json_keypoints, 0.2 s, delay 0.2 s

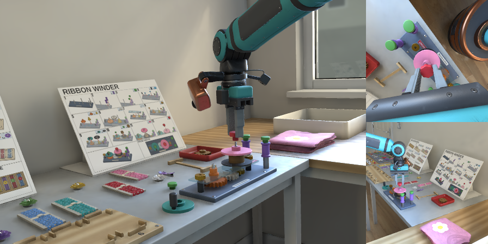R 566 -237 131, 0 0 -100, -93 37 0, 30. Camera -60 538 311, 72 -68 -15, -69 -72 -6
{"arm": {"points": [565.4, -237.1, 251.3, 588.8, -246.2, 131.4, 542.8, -227.8, 131.3]}}

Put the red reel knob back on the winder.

{"arm": {"points": [565.3, -237.6, 243.6, 575.0, -241.2, 123.6, 556.4, -233.8, 123.6]}}
